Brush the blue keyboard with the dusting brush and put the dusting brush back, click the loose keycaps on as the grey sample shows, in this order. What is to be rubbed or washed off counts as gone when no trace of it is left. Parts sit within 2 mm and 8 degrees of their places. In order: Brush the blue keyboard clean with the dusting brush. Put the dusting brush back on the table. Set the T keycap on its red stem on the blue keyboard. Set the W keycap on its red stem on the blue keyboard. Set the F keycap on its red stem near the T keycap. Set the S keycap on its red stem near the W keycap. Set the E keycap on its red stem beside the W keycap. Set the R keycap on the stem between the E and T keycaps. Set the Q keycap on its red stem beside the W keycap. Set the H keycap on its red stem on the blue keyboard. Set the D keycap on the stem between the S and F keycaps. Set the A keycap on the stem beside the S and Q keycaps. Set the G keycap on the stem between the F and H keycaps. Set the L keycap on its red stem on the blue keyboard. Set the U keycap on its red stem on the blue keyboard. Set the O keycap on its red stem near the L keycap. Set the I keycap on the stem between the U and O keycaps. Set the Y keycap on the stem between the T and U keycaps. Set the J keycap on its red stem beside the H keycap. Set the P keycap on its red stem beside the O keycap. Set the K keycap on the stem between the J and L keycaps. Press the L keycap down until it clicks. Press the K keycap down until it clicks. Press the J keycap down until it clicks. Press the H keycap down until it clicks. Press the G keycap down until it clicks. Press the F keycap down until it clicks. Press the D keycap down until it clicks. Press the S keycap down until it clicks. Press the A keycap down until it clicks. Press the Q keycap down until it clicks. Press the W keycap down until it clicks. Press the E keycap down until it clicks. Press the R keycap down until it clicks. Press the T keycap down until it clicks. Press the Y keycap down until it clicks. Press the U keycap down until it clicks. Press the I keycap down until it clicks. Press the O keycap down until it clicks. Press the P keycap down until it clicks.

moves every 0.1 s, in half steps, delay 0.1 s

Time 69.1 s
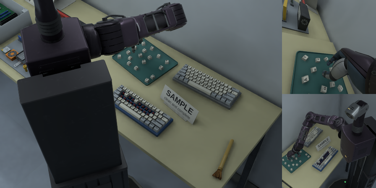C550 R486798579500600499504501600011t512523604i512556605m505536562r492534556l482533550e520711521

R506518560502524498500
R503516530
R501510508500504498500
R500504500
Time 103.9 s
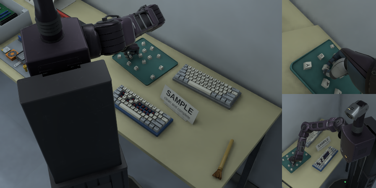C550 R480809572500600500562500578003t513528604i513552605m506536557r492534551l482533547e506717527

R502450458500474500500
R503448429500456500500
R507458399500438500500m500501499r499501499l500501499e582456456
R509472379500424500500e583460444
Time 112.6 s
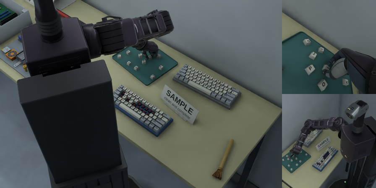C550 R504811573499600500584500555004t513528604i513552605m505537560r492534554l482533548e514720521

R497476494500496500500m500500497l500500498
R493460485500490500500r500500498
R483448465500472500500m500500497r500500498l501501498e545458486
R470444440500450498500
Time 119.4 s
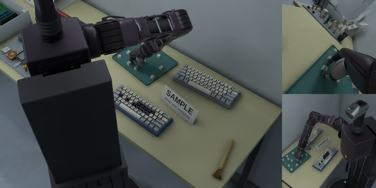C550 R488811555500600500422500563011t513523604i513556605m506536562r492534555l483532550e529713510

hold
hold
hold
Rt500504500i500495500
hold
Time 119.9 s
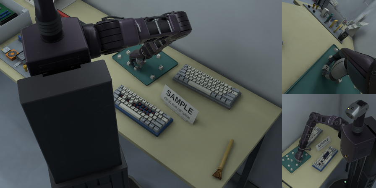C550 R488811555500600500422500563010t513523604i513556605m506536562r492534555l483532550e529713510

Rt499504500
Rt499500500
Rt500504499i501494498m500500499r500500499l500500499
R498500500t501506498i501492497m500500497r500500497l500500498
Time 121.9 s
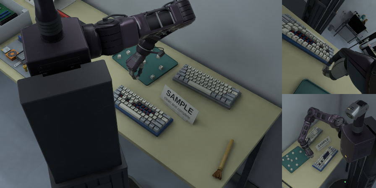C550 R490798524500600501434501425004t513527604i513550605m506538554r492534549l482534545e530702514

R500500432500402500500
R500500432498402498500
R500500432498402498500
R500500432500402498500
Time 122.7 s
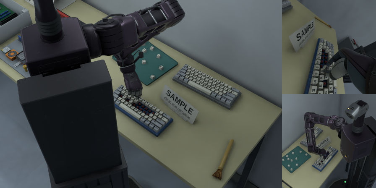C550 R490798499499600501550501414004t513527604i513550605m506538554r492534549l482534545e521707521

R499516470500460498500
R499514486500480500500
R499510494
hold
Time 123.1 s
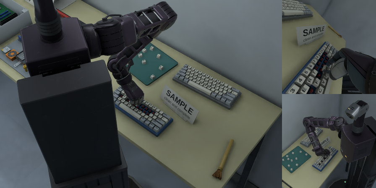C550 R491801493499600500576501435004t513527604i513550605m506538554r492534549l482534545e516713523

hold
R498500500500500498500t502506499r500501499l500501499
hold
hold
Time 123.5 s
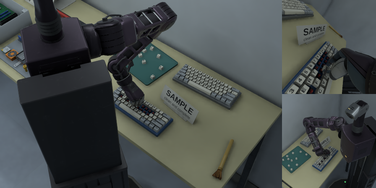C550 R491802493499600500576501435004t513527604i513550605m506538554r492534549l482534544e515713523

R498500500500502500500
R500504500500504500500
R502508500500504500500
R500510500500504500500
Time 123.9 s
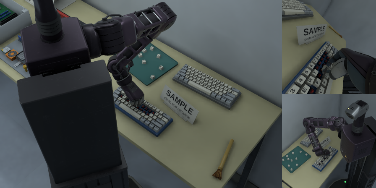C550 R491803493500600500575500433004t514527604i513550605m506538554r492535548l482535544e515714523

R500510500
R498510500
R498508500
hold
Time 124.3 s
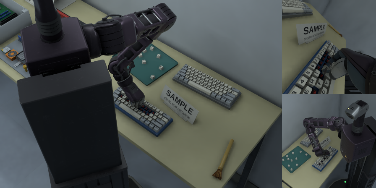C550 R491805493500600500574500432004t514527604i513550605m506538554r492535548l482535544e515715523

R500502498
hold
hold
hold
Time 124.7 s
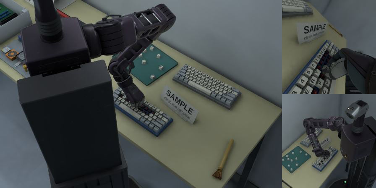C550 R491805493500600500574500432004t514527604i513550605m506538554r492535548l482535544e515715523

Rt500505498i501495498
Rt500502500i500498500
Rt500499500i500501500
Rt500497500i499503500
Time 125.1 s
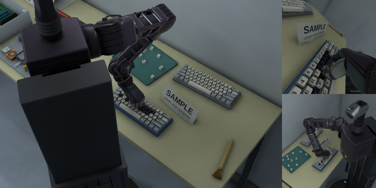C550 R491805493500600500574500432006t514526605i513551606m506538554r492535548l482535544e515715523

R498500500t500496500i500504500
hold
Rt500499500i500503500m500499503r500500502l500500501
Rt499500500m500500503r500500503l500500503
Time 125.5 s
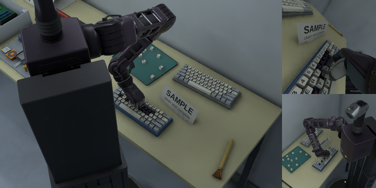C550 R491805493500600500574500432011t514522604i513555606m506537555r492535548l482535544e515715523

R498498500m500501504r500499503l500499503
R498492500500502500500r500500502l500500502
R498486504500506500500m499500502r500500502l500500501
R500476518500522500500m499500502l500500501
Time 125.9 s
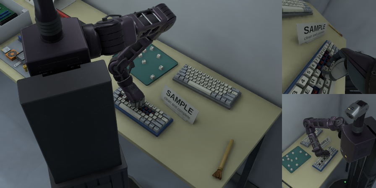C550 R491804494500600500573500431012t513523604i513556606m506538559r492535552l481534547e516714523

R502468538500540500500r500500502l500500501
R504470562500564500500l500500501
R503476580500582500500m500500501r500500502
R505486592500594500500r500499502l501499502
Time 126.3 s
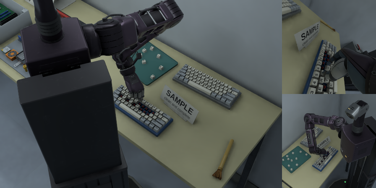C550 R492798505500600500540500408012t513523604i513556606m505538560r492535554l481534548e523706519

R503494594500596500500e519480488
R505498594500598500500m500499501
R503500594502598500500
R505500596502600500500
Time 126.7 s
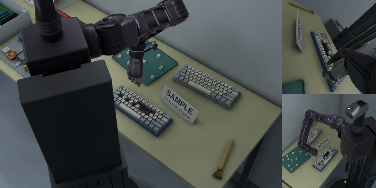C550 R493798524500600500475500403011t513523604i513556606m505537561r492534555l482533550e526704517

R505500594500598500500m500500501
R505498592500596502500
R503500592502598500500m500500501
R505500592502600500500
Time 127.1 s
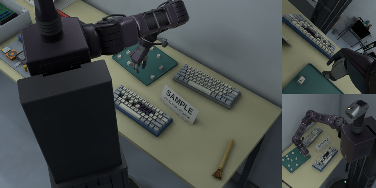C550 R494798543500600500420500441011t513523604i513556606m505537562r492534555l482533550e526706516

R505500592500598500500
R505500592500598500500
R502500590500598500500
R502500590502598500500
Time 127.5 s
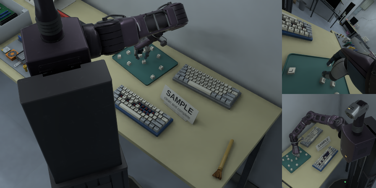C550 R496798562500600499400500505011t513523604i513556606m505537562r492534555l482533550e525708516

R503500592502598500500
R503500592500598500500
R501500592500598500500
R498504591500596498500
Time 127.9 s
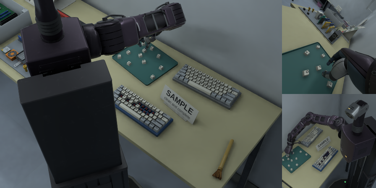C550 R497798578500600499420500560011t513523604i513556606m505537562r492534555l482533550e524709518

R498510585500592498500
R499514574502580498500
R499516558502562498500
R497516534502538498500
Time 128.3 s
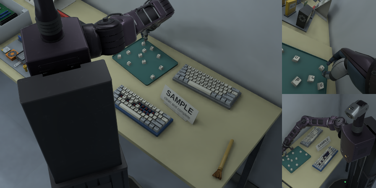C550 R498800595500600499467501594011t513523604i513556606m505537562r492534555l482533550e513708527

R495514513502518500500
R496510498
hold
hold
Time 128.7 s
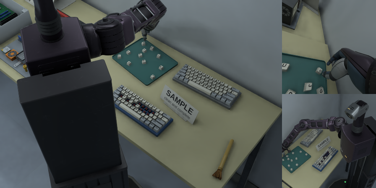C550 R498802598499600500479500598011t513523604i513556606m505537562r492534555l482533550e506710530

R498498496500500498500
hold
hold
hold
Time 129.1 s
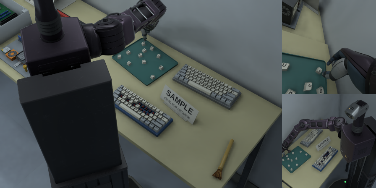C550 R498802598500600500479500598011t513523604i513556606m505537562r492534555l482533550e506710530

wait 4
R496510496500498500500
R493524495500496500500
R493534495500494500500
R498536496
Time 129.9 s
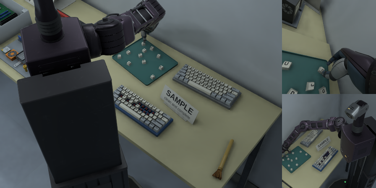C550 R497806598500600499477501597011t513523604i513556606m505537562r492534555l482533550e504715529

R500530496
R498520496
R498508496
hold
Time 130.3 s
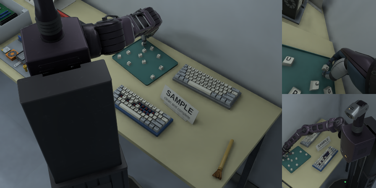C550 R497811597500600499476501597011t513523604i513556606m505537562r492534555l482533550e501722527

R500498498
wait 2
Rt500505500i500494500
hold
Rt499505500
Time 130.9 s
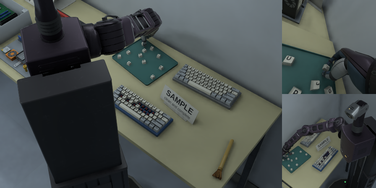C550 R497811597500600499476501597009t513524605i513555606m505537562r492534555l482533550e501722527

Rt500504499i501495498m500500499
Rt500507498i501491497m500500497r500500498l500500498
Rt501507498
R498494498t501508498m500500497r500500497l501500498
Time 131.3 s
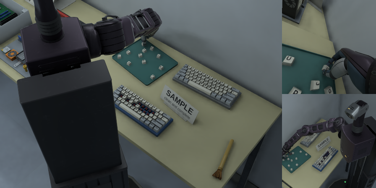C550 R497811598500600499476501597004t513527605i513550605m505537561r492534554l482533549e501722527

R498488498i501493498m500500497l501500498
R497474492500496500500r500500498
R496458482500488500500m500500497r500500498l500500498
R492446457500472500500
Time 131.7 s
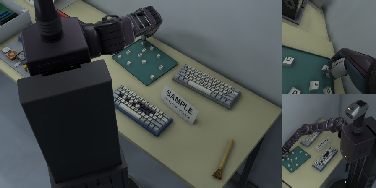C550 R497809597500600499475501597004t513527605i513550605m505537558r492534552l483533547e503719528

R487444421500452500500m500500498r500500498l500500498
R479454387500430500500
R473470366500414500500
R472484354500404500500
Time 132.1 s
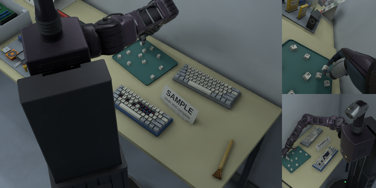C550 R494799581501600500442500581004t513527605i513550605m505537555r492533550l482533545e524705519

R470492350498400502500m500500499r500501499l500501500
R470496350498400502500
R470498346498398500500
R472500346498398500500e518486480
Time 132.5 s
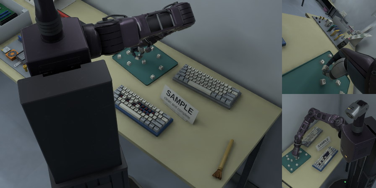C550 R489798552501600501404500528004t513527605i513550605m505537554r492534549l482534544e533703509

R472500346498398500500r499501499l500501499e509490491
R472502348498400500500e504494498
R472504348498400500500e497498506
R475508364498410500500e489508513
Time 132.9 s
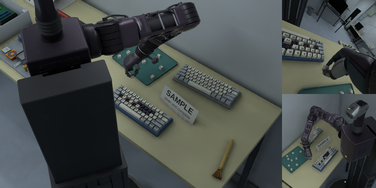C550 R483798522500600501408501461004t513527605i513550605m505537554r491535548l482535544e535702508

R480514391498428500500
R487518427498452498500
R492518463498476498500
R497512486498490500500
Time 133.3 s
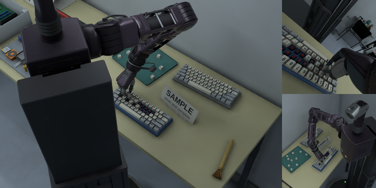C550 R480801503500600501433501426004t513527605i513550605m505537554r491535548l482535543e532705511

R498506496
hold
hold
hold
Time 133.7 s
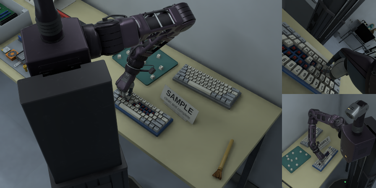C550 R480802502500600500435500424004t513527605i513550605m505537554r491535548l482535543e531705511

hold
R498500500
R498500502
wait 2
Rt502508497i501494498
hold
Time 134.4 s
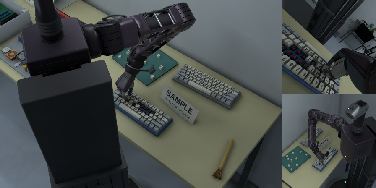C550 R480802502500600500435500424004t513527605i513550605m505537554r491535548l482535543e531705512

hold
R498502500500502498500
R498504500
R498506500500504500500
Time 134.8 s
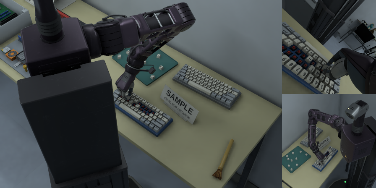C550 R480802502500600500434500425004t514528604i513551605m505537554r491535548l482535543e531706512

R500506498
R500506498
R498504498
R498502500
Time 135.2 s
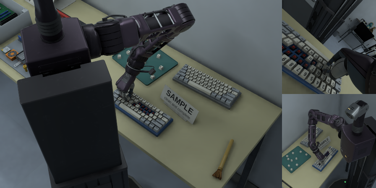C550 R480803502500600500433500426004t514528604i513551605m505537554r491535548l482535543e530706512

Rt500507499i501492498
hold
R498500498
hold
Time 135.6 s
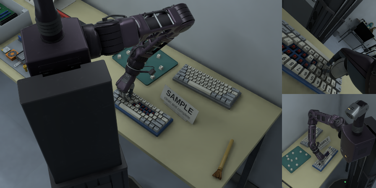C550 R480804502500600500433500426004t514527605i513551606m505537554r491535548l482535543e530706512

Rt500504499i501496499
Rt500500499i500500499
Rt500498500i500502500
Rt500496500i499504500
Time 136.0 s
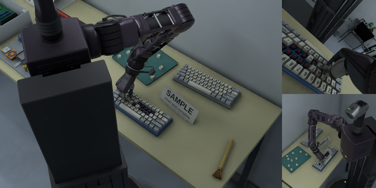C550 R480804502500600500433500426005t514526604i513552605m505537554r491535548l482535543e530706512

Rt500496500i499504500
hold
hold
Ri500501500m500500502r500500502l500499502
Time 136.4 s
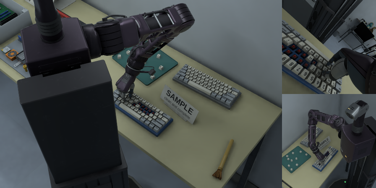C550 R480804502500600500433500426012t513522604i512556605m505537554r491535548l482535544e530706512

R498496500t499500500r501498503
R498490502500498500500m500499506r500499505l501498503
R499482514500488500500i500499500l501498503
R497476532502474500500m500501503r500500503
R496474563502452500500m500500502
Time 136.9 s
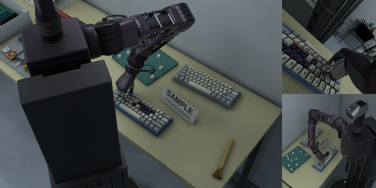C550 R480801504500600500437500422011t513522604i512557606m505536560r491534553l482533547e530705513

R494480589500430498500m500500502r500500502l500500501
R494486609500414498500m500500502l500500501
R493494619500408498500l500500501
R495498623500406498500l500500501e398510570
